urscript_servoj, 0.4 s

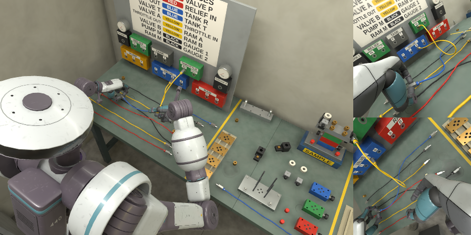R joints 48 22 -34 119 54 -95 124, 575 77 967, -15 90 -41, 40 -33 -86, 15, tips 21 33 153, 23 83 155, 9 54 93. L joints 18 20 15 119 40 -69 -15, 625 347 870, 27 -10 -96, -93 23 -29, 2, tips 24 -41 133, 27 -71 136, 9 -56 79. Torso joints 498. Base. Camera -71 -464 2067, 50 32 -80, 56 -83 2
servoj([0.8370, 0.3760, -0.5940, 2.0827, 0.9412, -1.6648, 2.1567]) # right
rq_move(222) # right
set_thumb([0.021, 0.033, 0.153]) # right
set_index([0.023, 0.083, 0.155]) # right
set_middle([0.009, 0.054, 0.093]) # right
servoj([0.3105, 0.3470, 0.2612, 2.0833, 0.6912, -1.1957, -0.2682]) # left
rq_move(252) # left
set_thumb([0.024, -0.041, 0.133]) # left
set_index([0.027, -0.071, 0.136]) # left
set_middle([0.009, -0.056, 0.079]) # left
set_torso([0.498])
set_base([0.000, 0.000, 0.0000])

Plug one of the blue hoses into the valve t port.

servoj([0.8369, 0.3689, -0.6014, 2.0782, 0.9324, -1.6622, 2.1590]) # right
set_thumb([0.022, 0.033, 0.153]) # right
servoj([0.2402, 0.3052, 0.2131, 2.1985, 0.7581, -1.1096, -0.3372]) # left
rq_move(255) # left
set_thumb([0.025, -0.051, 0.129]) # left
set_index([0.029, -0.060, 0.130]) # left
set_middle([0.009, -0.056, 0.080]) # left
